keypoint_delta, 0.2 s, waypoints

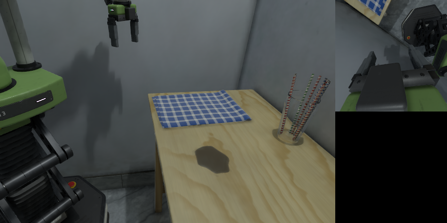R -153 184 817, 2 100 -1, -57 0 -82, 94. Camera 1171, 2 51 86, 100 -3 0

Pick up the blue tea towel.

R531516488520497492526500488
